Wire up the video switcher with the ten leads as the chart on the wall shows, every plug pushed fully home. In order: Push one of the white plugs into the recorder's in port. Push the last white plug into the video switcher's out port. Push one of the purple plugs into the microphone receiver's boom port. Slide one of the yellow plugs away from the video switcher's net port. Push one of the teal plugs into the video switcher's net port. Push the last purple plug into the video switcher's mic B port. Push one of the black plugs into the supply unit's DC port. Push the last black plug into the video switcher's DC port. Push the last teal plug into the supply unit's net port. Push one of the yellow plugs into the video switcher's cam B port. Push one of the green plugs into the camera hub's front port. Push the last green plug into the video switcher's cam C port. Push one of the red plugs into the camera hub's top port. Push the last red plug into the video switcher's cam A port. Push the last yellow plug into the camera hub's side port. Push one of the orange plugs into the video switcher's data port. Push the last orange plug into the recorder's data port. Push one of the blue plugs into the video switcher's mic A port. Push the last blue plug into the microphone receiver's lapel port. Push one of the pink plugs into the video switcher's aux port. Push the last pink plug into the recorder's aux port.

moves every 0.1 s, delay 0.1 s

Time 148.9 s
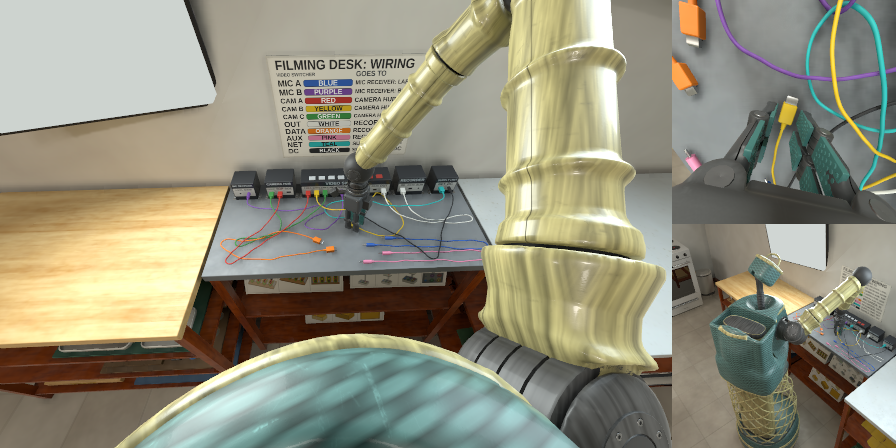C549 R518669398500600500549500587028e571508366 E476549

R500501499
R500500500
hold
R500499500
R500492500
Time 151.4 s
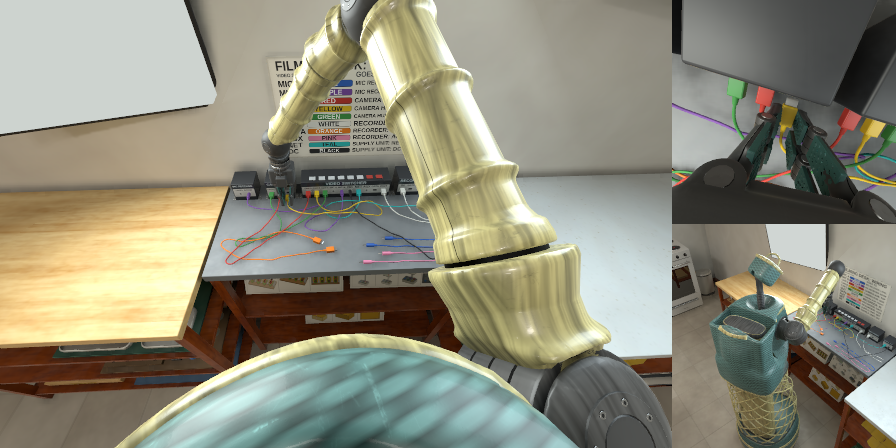C549 R457664424500600501600500505017e518518369 E476549

hold
hold
R501500500
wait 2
R500499500
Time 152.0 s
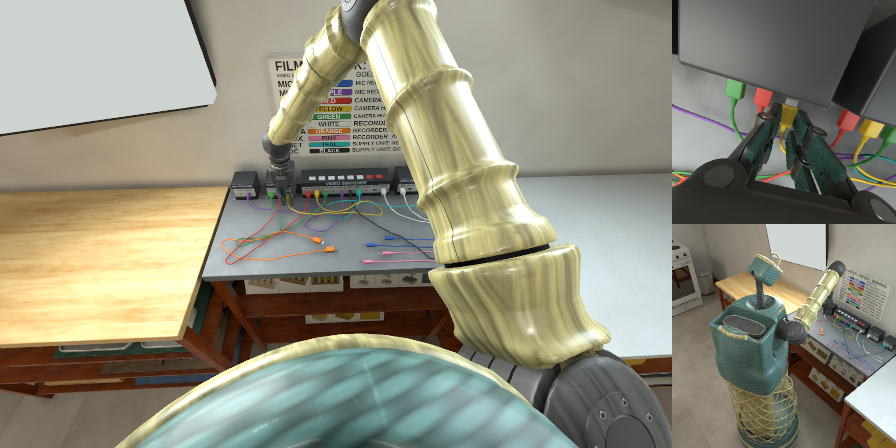C549 R457664424500600501600500505017e518518369 E476549

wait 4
R499500501
R499500502
R499500504
R499500505
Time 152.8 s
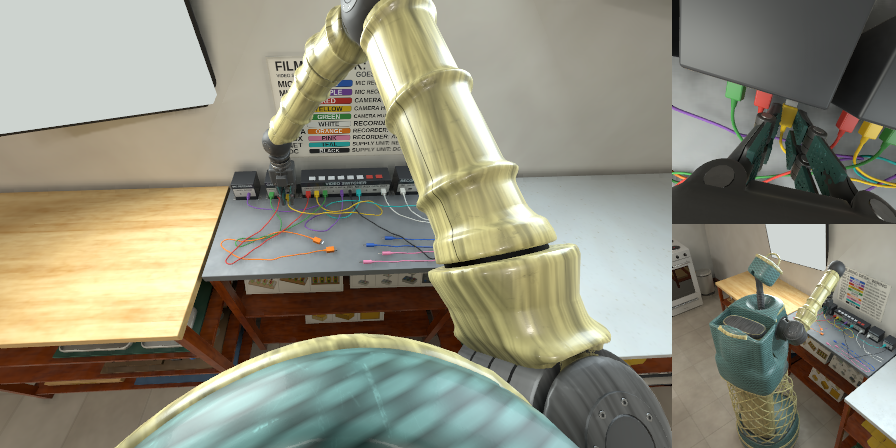C549 R457664424500600501600500505017e518518369 E476549

R500500505
R500500505
R500500506
R499500507
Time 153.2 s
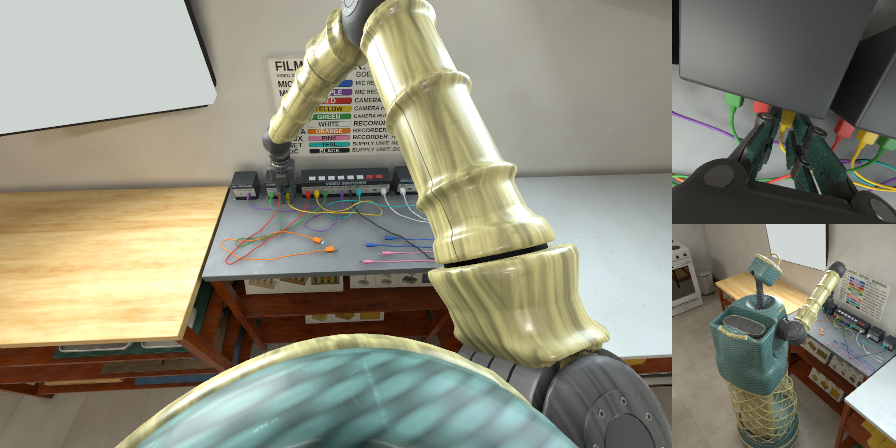C549 R457664427500600501600500506017e518519370 E476549

R499500508
R499500509
hold
hold
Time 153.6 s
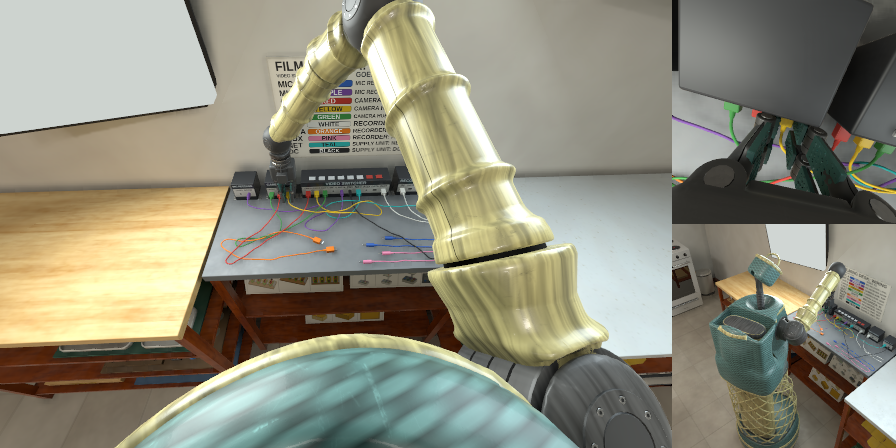C549 R457664428500600500600500505017e518521371 E476549

R500500503
R500500501
R500500500
R500500499
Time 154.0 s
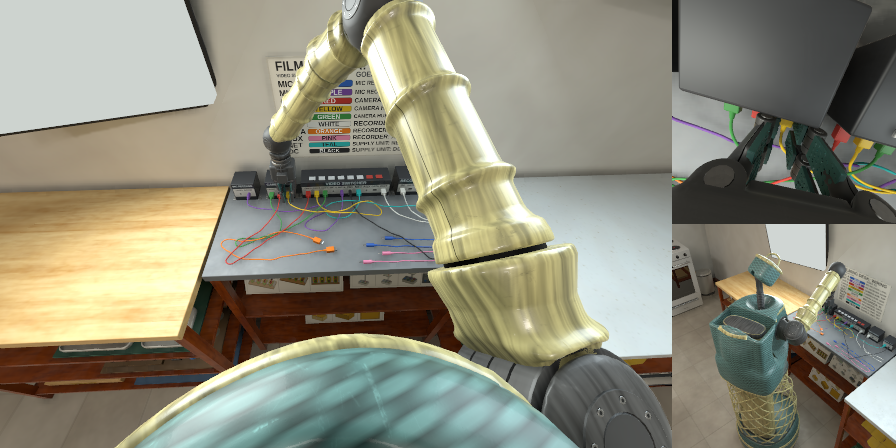C549 R457664428500600501600500505017e518520370 E476549

hold
R500500499
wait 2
R500500499500500500510
R500500499500500500506
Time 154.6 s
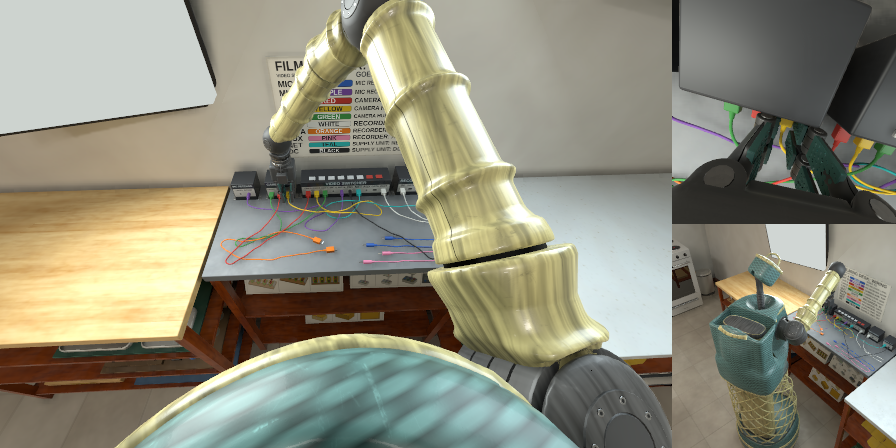C549 R457664428500600502600500505017e518520370 E476549

hold
hold
R499497499
R499490499e505495499
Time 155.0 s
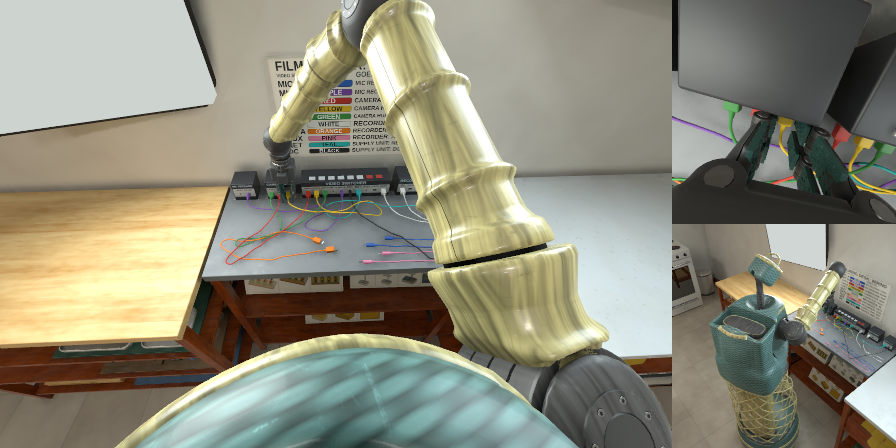C549 R457664428500600502600500505023e518520370 E476549

R501486496500503500500
R503486490500508500500
R507489481500516500527
R512495474500527500500
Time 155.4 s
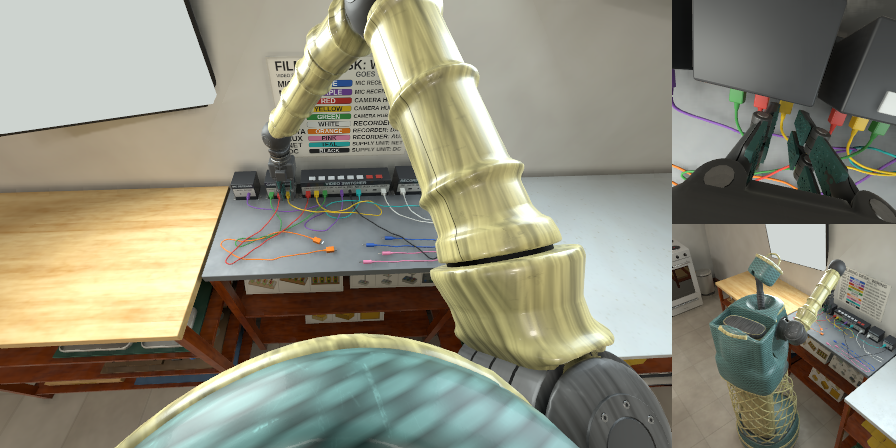C549 R458659425500600502600500496024e519515368 E476549

R515498471500535500500
R516499471499539500500e484478480
R518499472499541500500e485480480
R518500473499541500500e483481479
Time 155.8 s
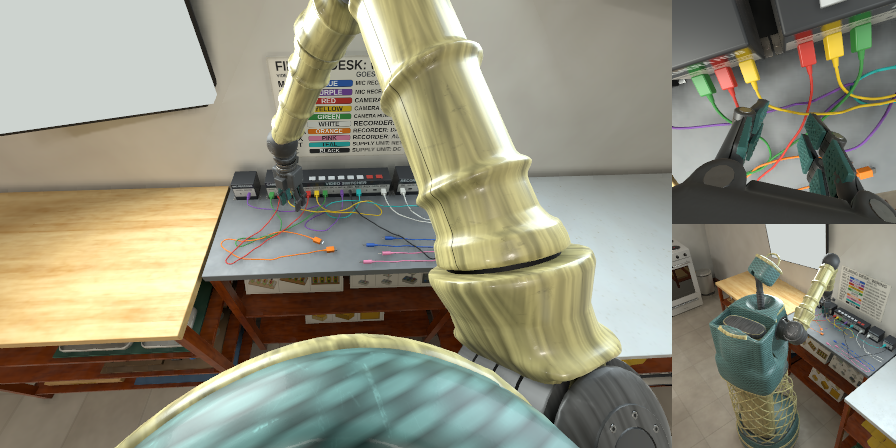C549 R465658412500600501583500445050e513504359 E476549

R516499472500540500500e481483479
R516499472500540500500e482484479
R517500472499540500500
R517500472499540500500
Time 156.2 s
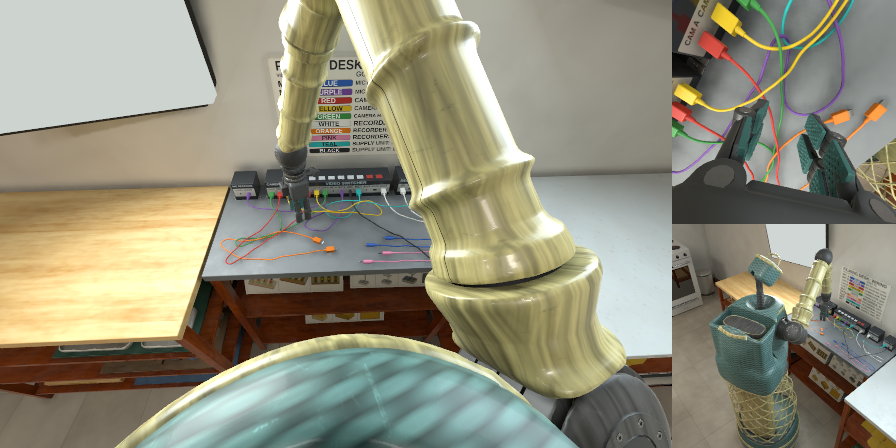C549 R472657400500600501535501406050e505496350 E476549

R517500472499540500500
R517499473500539500500
R514499477500533500500
R511500483500525500500
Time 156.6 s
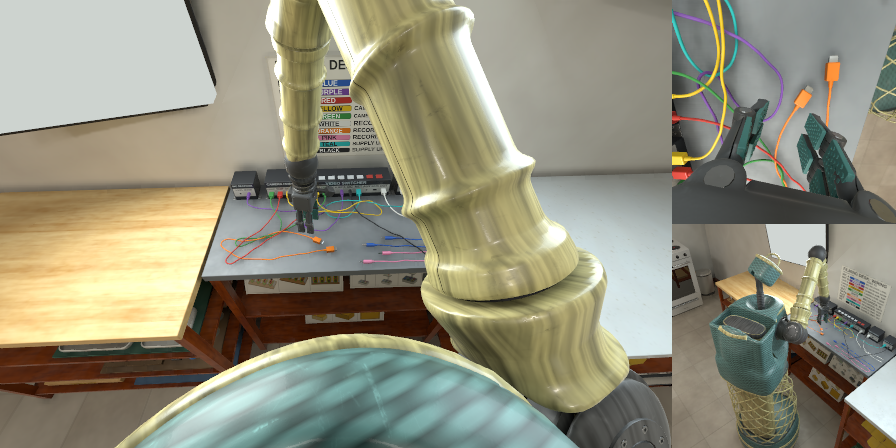C549 R480657388500600500475500403050e498491341 E476549

R506501490500515500500
R503501495499506500500
hold
hold
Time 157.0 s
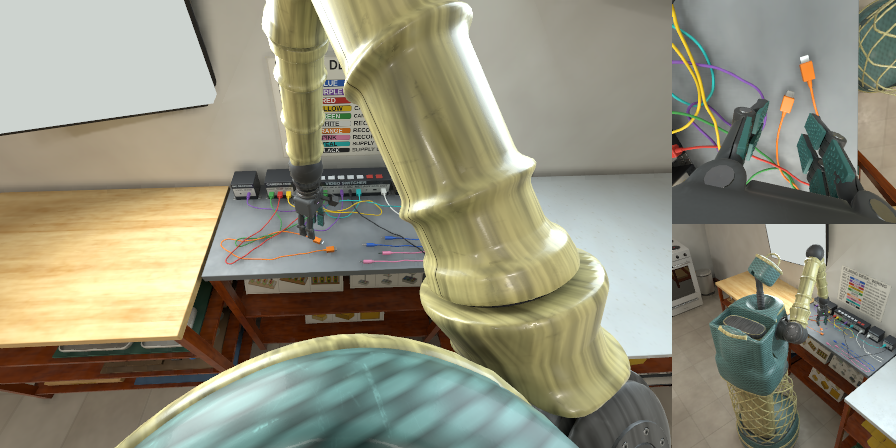C549 R482658384500600500457500410050e496489338 E476549

hold
R499510499500500500478
R499520499500501500500
R500526500e497519516
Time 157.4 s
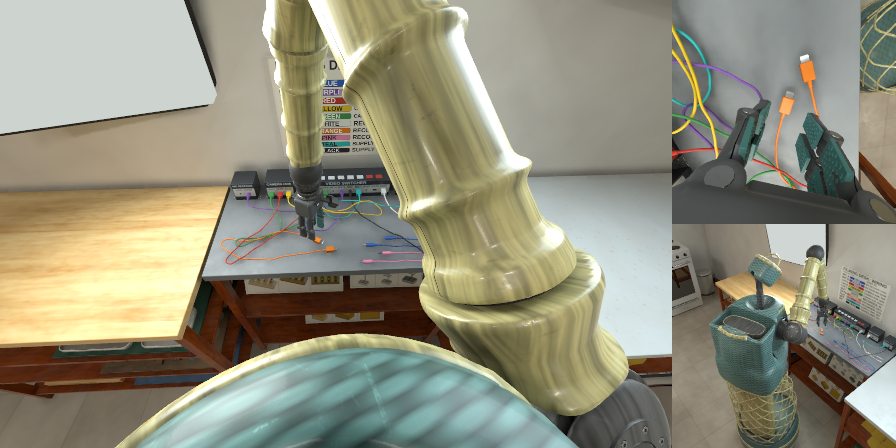C549 R482661384500600500457500410036e496491340 E476549

R500526500e497519516
R500517499e498513510
R500507499501500500472e499505504
R500501499e500501501
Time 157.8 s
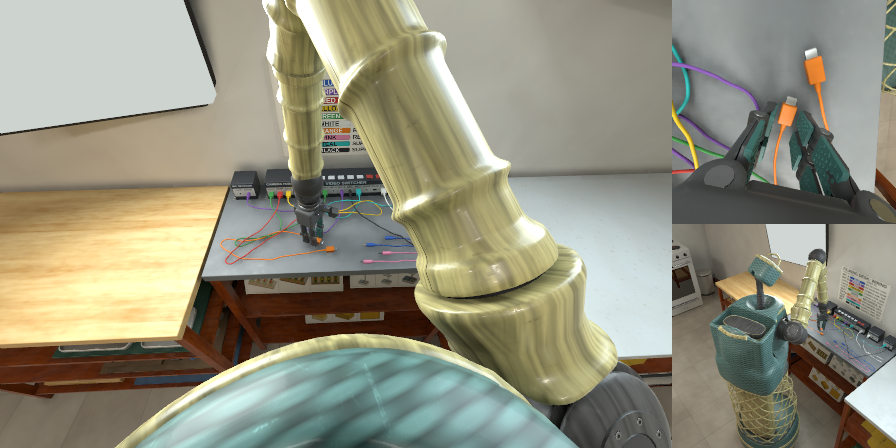C549 R482670384500600500456500410025e494498345 E476549

Re500500501
hold
R500499500
R500491500
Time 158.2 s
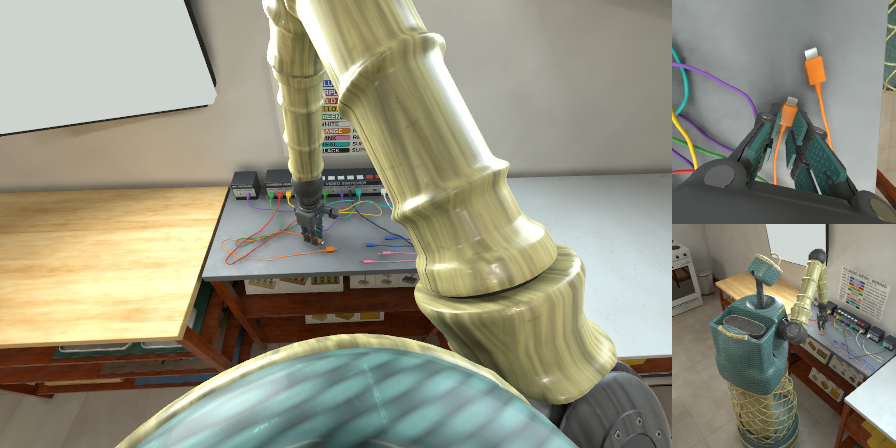C549 R482670384500600500456500410017e494499346 E476549

R502480501500498500500
R509465506500490500500
R518456513499481500500
R530464522499470499500
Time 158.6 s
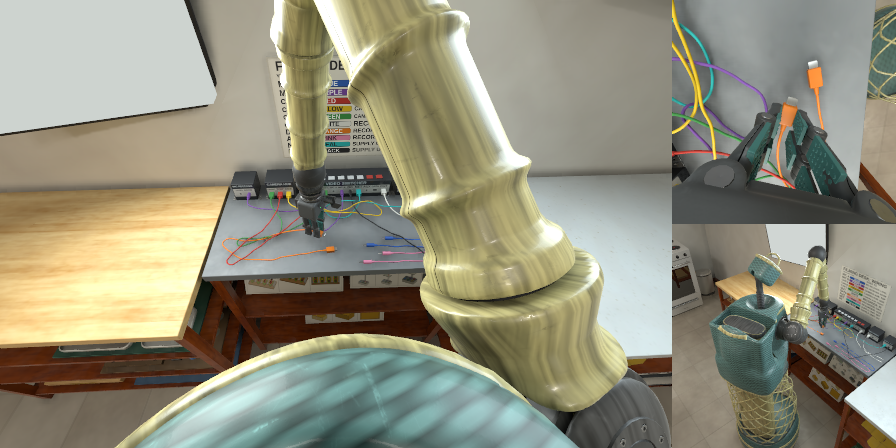C549 R485659386500600501466501406017e498492342 E476549

R539480528500461499500e555489514
R542493531500456499500
R543498531500455499500
R543499531500456499500
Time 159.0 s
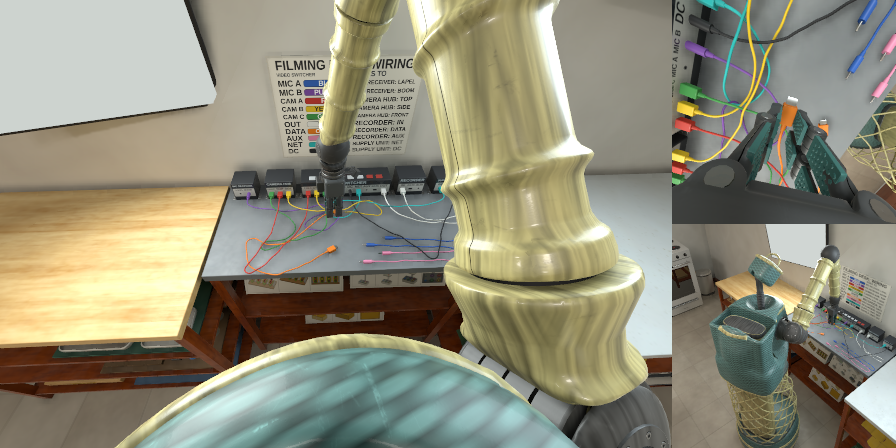C549 R502651398500600500526500403017e521485346 E476549

R542500530500456499500e563511520
R542501530501455499500e566513517
R543500531501455500500e566516514
R542499531501456500500e566519511
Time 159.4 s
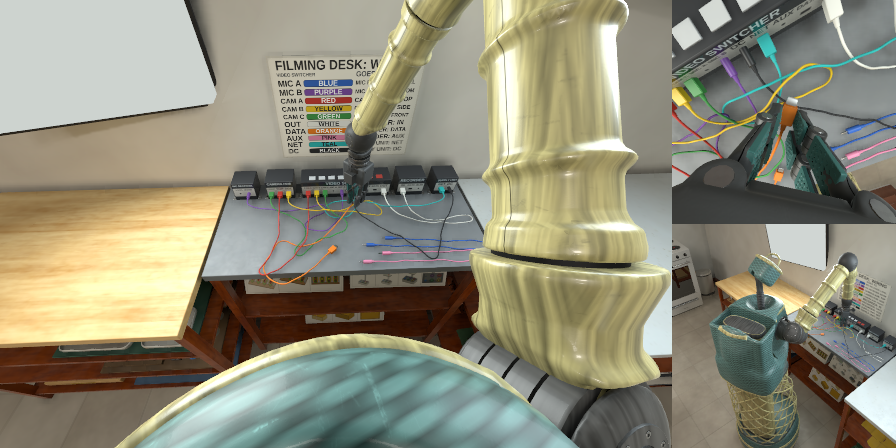C549 R521651412500600501582500442017e549490355 E476549

R540500529501458499500e564522508
R533504524501465499500e551523506
R524508519500474500500e536521506
R512518513500485500500e514520511
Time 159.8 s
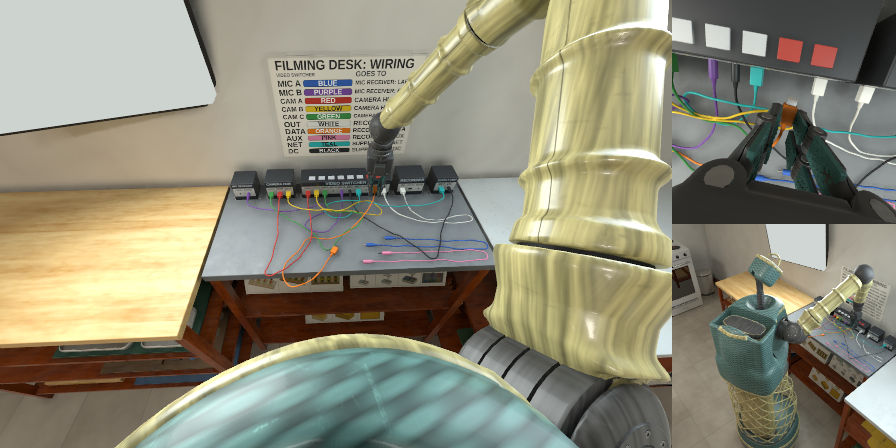C549 R537652424500600501600500497017e577500359 E476549

R504526508501495499500e498520514
R500526504e493517512
R499517502e494511508
R499507501e497505504
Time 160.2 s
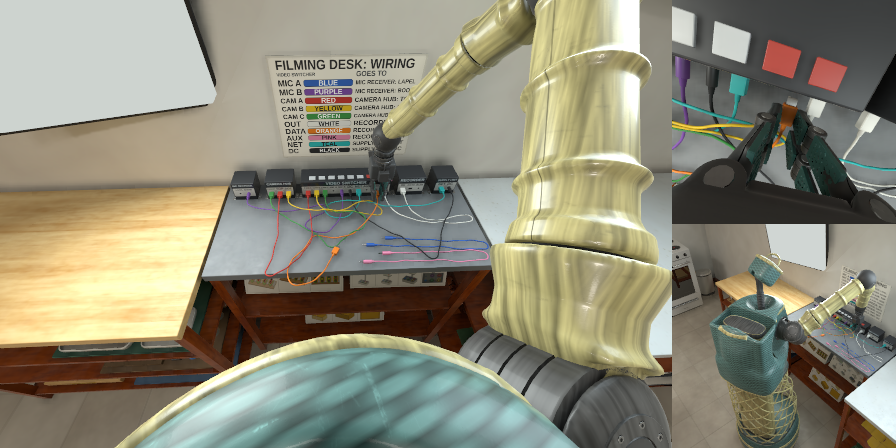C549 R539662427500600501600500505017e580509364 E476549

R498502500e498502502
Re499500501
R499499500
hold
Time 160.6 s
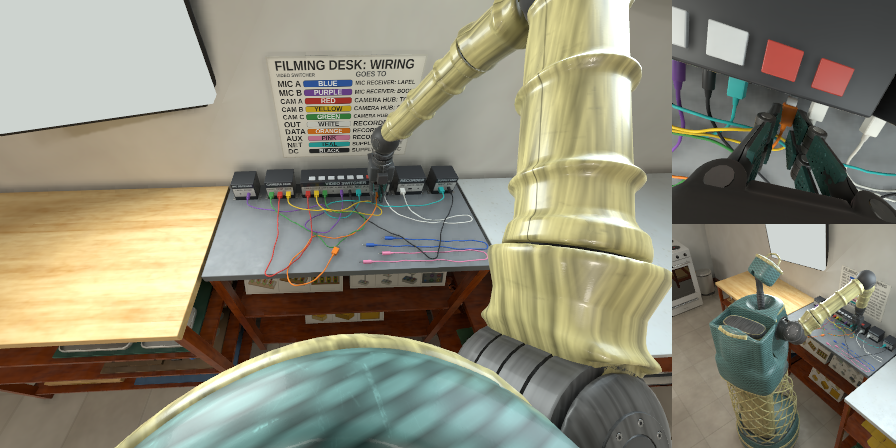C549 R539664428500600502600500505017e579510366 E476549

hold
R500499501
R500499503
R500499504
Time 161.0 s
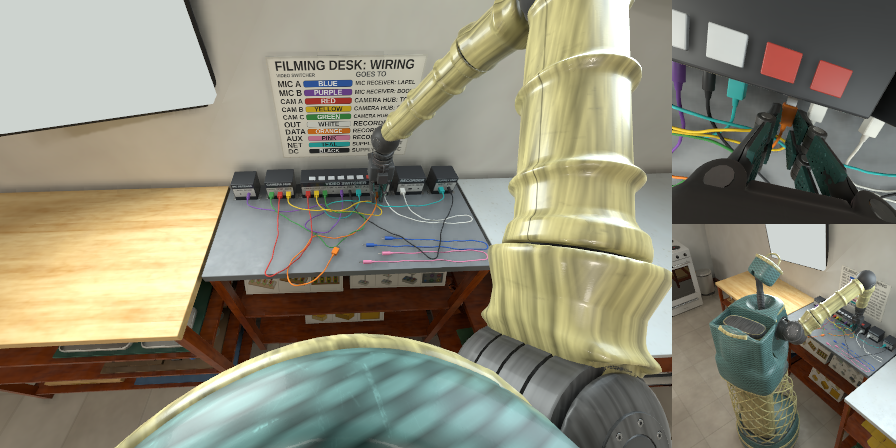C549 R539663428500600502600500505017e579510366 E476549

R499499505
R499499505
R499500505
R500500505
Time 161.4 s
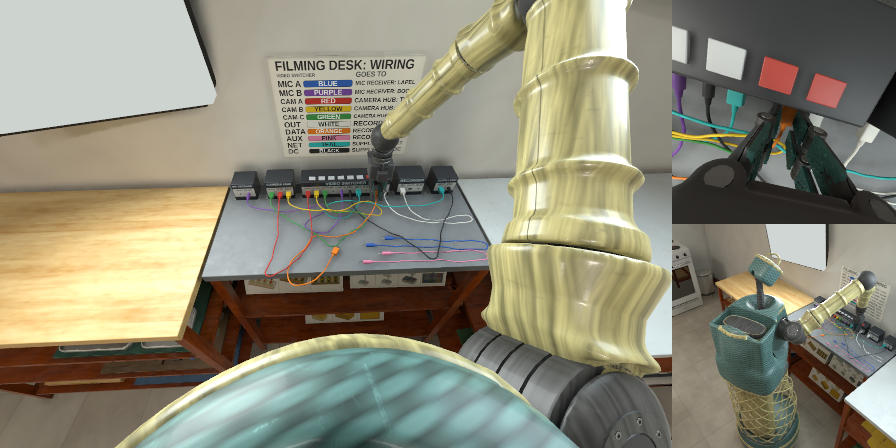C549 R539663430500600501600500505017e579511367 E476549

R499500507
R499500508
R499500508
R499500508
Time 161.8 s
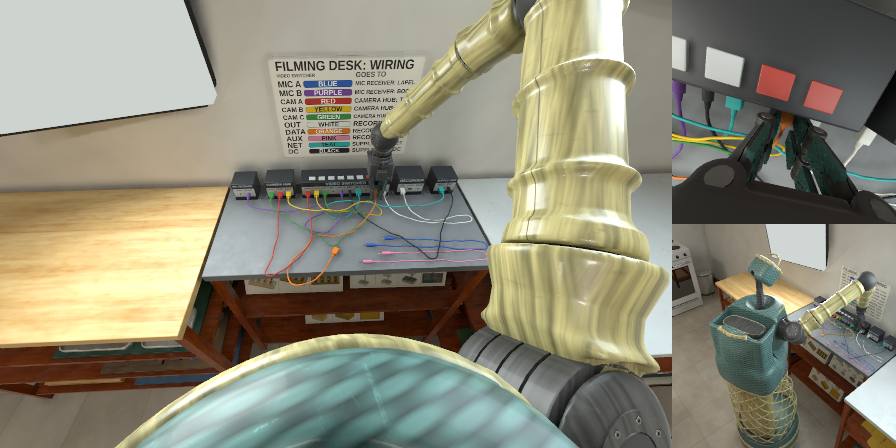C549 R539663432500600501600500505017e580513368 E476549

hold
R499500503
R499500501
R499500500
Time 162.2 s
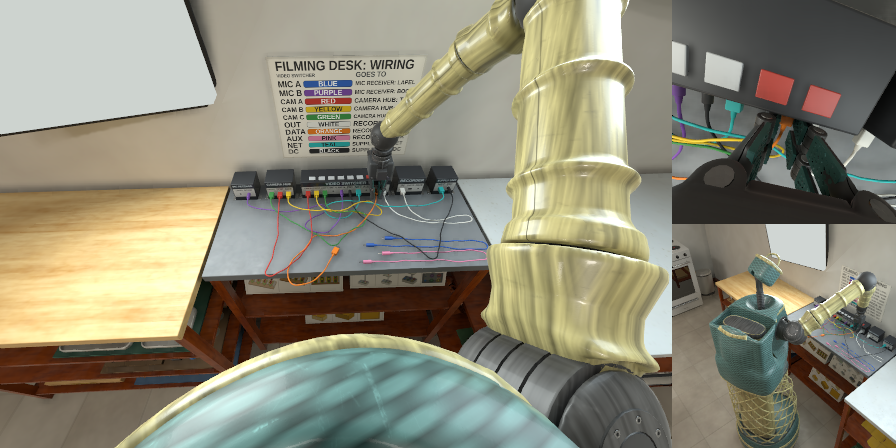C549 R539663433500600501600500505017e580513368 E476549

R499500498
hold
hold
R499500499500500500510
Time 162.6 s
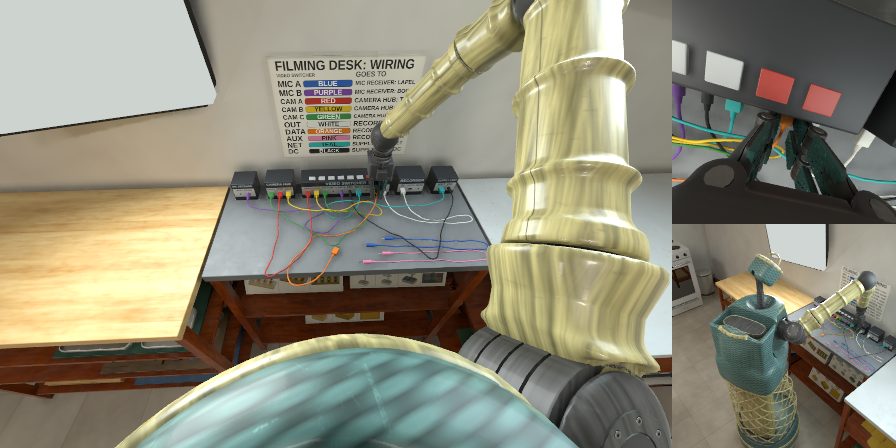C549 R539663432500600502600500505017e579512367 E476549

R499500499500500501505
hold
hold
R500496499
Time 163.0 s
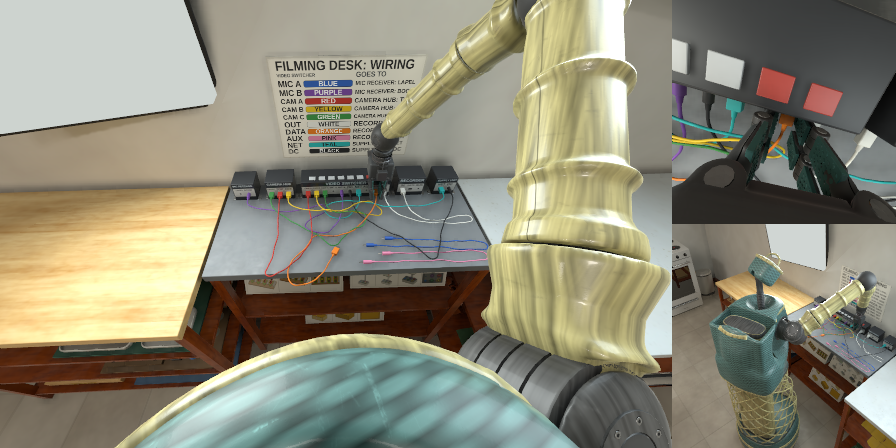C549 R539663432499600502600500505022e580512367 E476549

R500490499
R497486494
R494487485500502499500
R487491472500505499528
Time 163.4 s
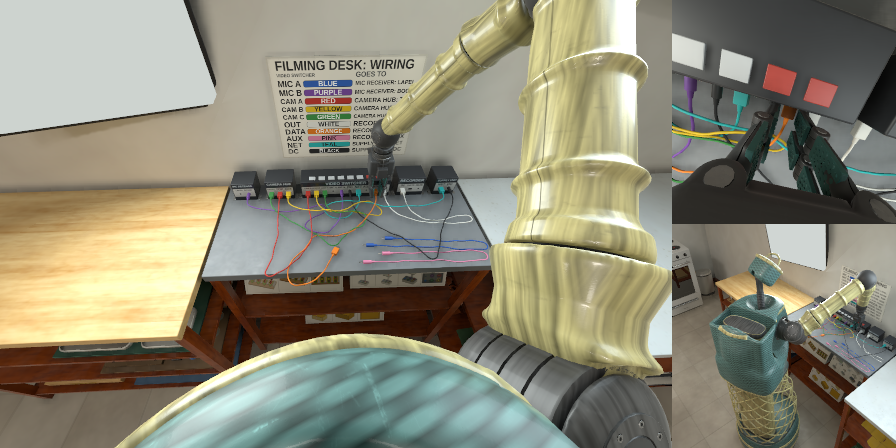C549 R538659430499600502600501505022e580509365 E476549

R477496460500507500500
R471498452499509500500e467477490
R469499450499511500500e461478490
R469499451499512500500e456478489
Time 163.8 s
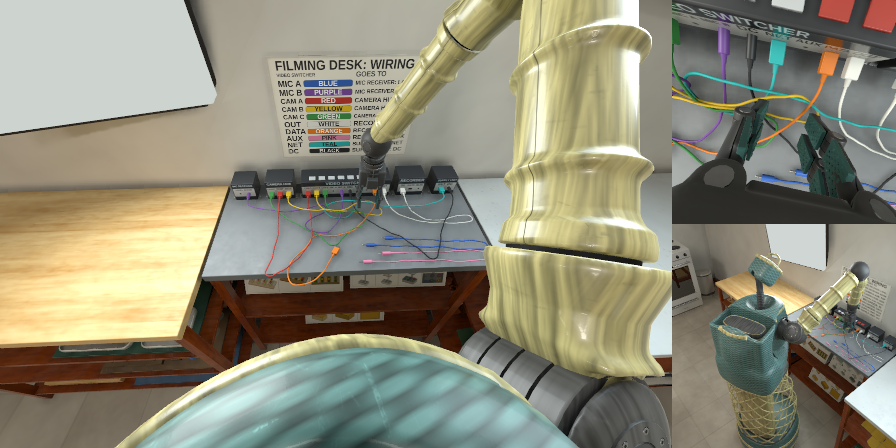C549 R528657412500600502600500493050e569499361 E476549

R468500451499511500500e453480488
R467500451499511500500e452483486
R466499451499511500500e451485485
R467499451499511501500
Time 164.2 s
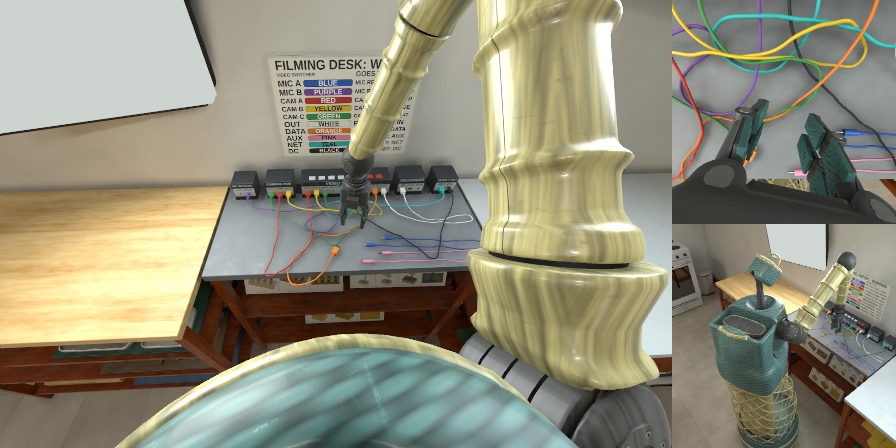C549 R514657390501600502597500475050e547490355 E476549

R469500452499511501500
R473500460499509500500
R480500471499506500500
R488500482499504501500
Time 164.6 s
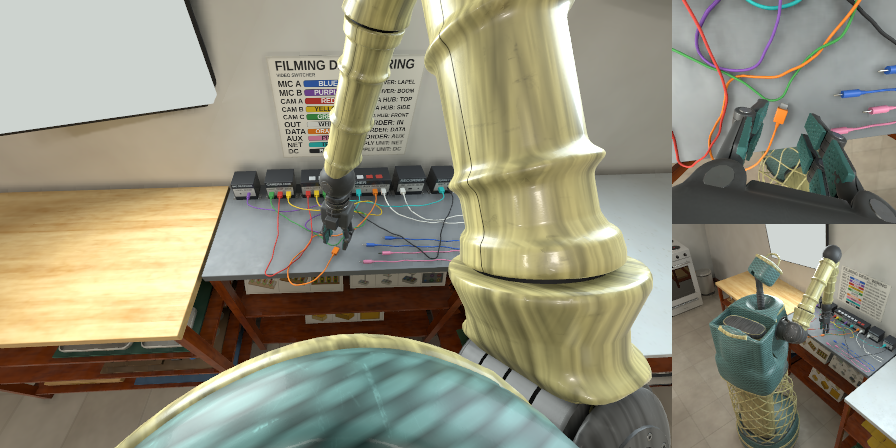C549 R502658371501600501592500461050e525484347 E476549

R495501492
hold
hold
hold
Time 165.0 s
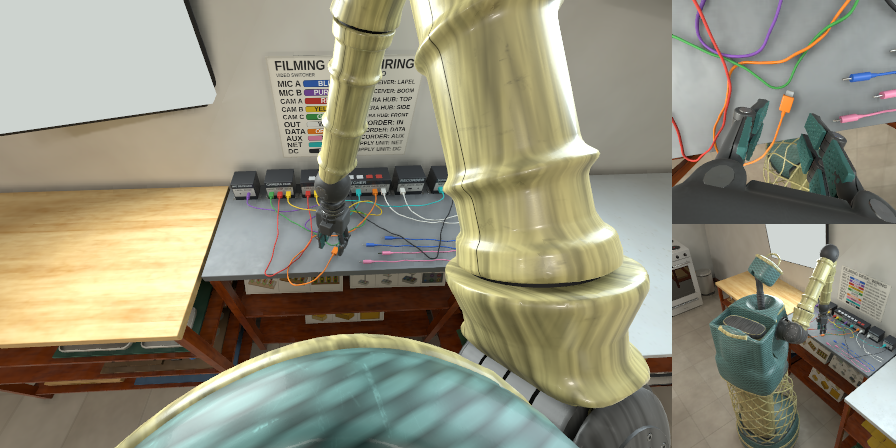C549 R499658368500600500591500458050e521484345 E476549

hold
hold
R500510500500500500478
R499520500
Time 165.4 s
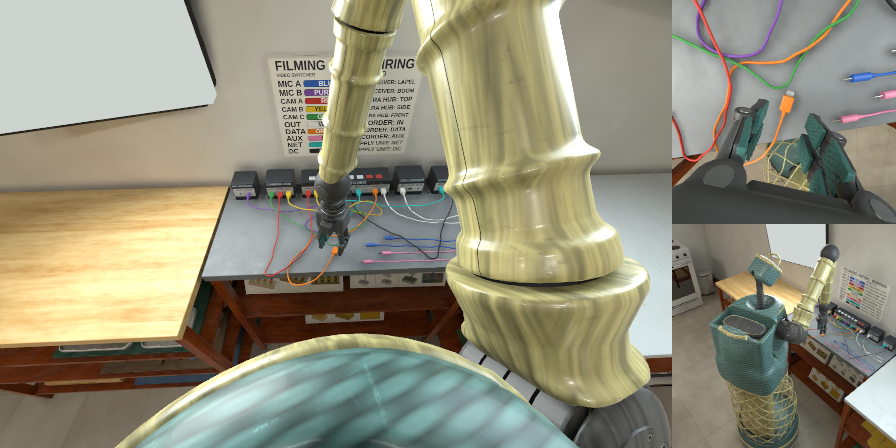C549 R499658368500600500591501459050e521484345 E476549

R499526500
R499526500
R500517499
R500507500500500500472
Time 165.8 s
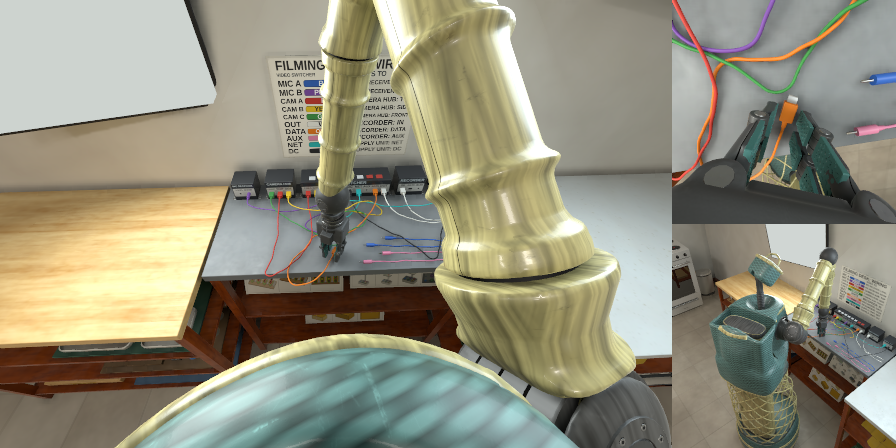C549 R499669368500600500591500458028e515492351 E476549

hold
hold
R500500499
R500499499
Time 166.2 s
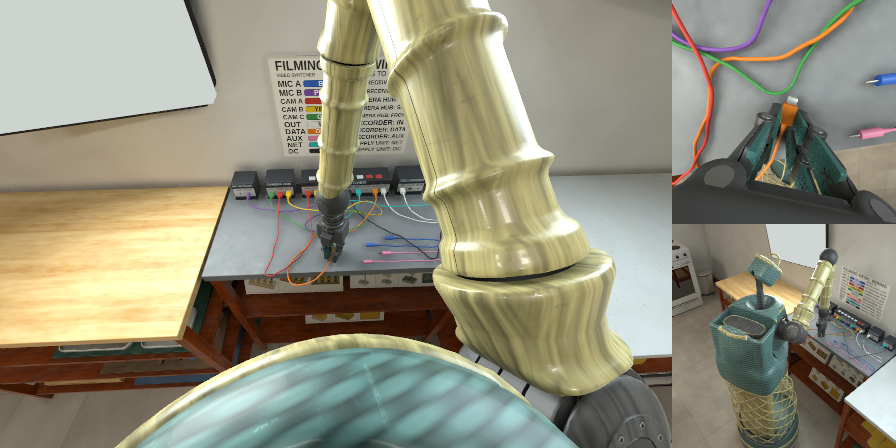C549 R499670368500600500591500458017e514494352 E476549

R500491500
R502481502
R510466507500498500500
R520457515500496500500e551469486
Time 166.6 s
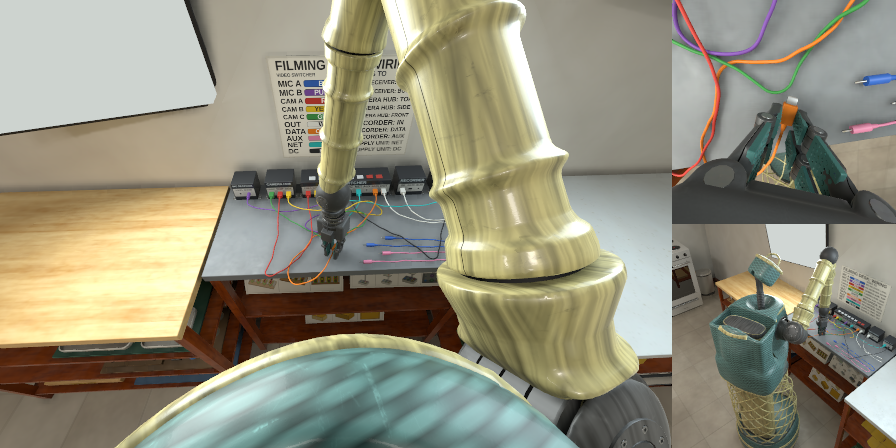C549 R500664368500600500591500459017e516491350 E476549

R533464525500494500500e563478493
R543478534500492500500e566491502
R548490539500491499500e564502508
R549497539500491499500
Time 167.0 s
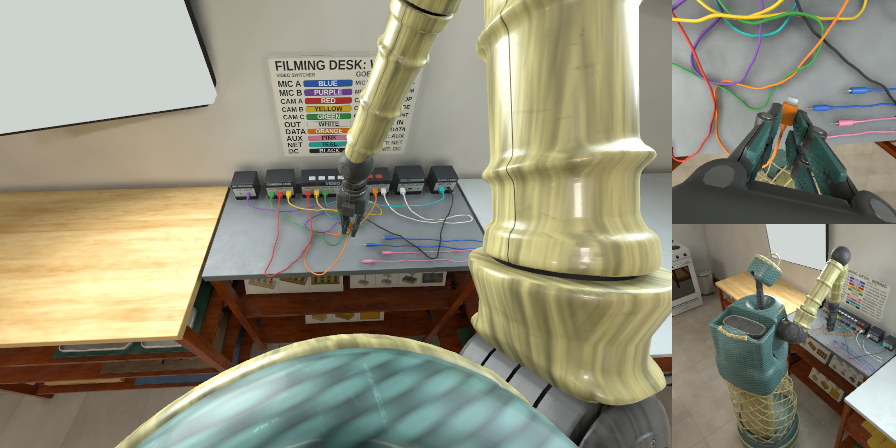C549 R515651381499600500595501469017e542481347 E476549

R549500538501491499500
R549501538501491499500
R550501539501491499500e554517505
R550500539501491499500e556519503
